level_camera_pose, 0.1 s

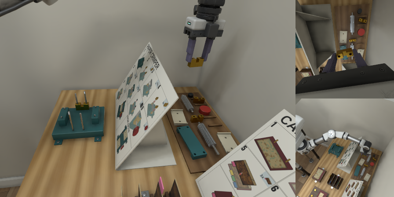R 179 201 549, -1 100 0, 94 1 34, 50. Base. Camera 480, 4 57 82, 100 -7 0
R545550387499600500594501534050 B500500500

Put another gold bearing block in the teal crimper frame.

R542548386500600500594501534038
